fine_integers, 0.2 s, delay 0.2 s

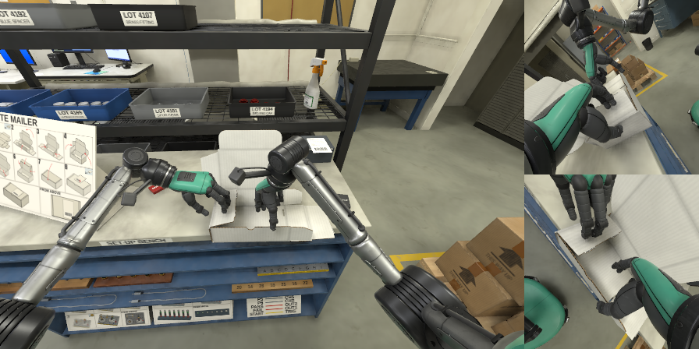R 452 -83 278, -32 -7 -94, 91 25 -33, 81, tips 21 13 124, 24 109 123, 6 108 124, -10 40 66, -22 39 60. L 497 62 283, -5 -35 -94, 11 93 -35, 42, tips 15 -19 125, 24 -75 125, 6 -77 126, -10 -40 66, -21 -39 59. Base. Head -8 36. Camera 110 -12 709, 77 -11 -63, -14 -99 1
45181,-8259,27842,-17627,-23033,3811,8099,2108,1267,12429,2379,10899,12304,583,10832,12409,-993,4007,6623,-2168,3891,5999,49658,6197,28344,-1895,-30606,5516,4213,1511,-1876,12460,2423,-7514,12504,627,-7663,12614,-983,-4026,6602,-2130,-3932,5950,0,0,0,-1412,6283

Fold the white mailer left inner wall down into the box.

44848,-16217,29187,-17794,-23134,-1005,9587,1550,-1232,12294,2382,10645,12384,583,10720,12508,-995,4014,6608,-2121,3873,6031,49649,6116,28233,-1873,-30611,5463,4187,1529,-1851,12492,2425,-7502,12504,615,-7576,12612,-986,-4025,6607,-2104,-3935,5959,-22,0,0,-1417,6279
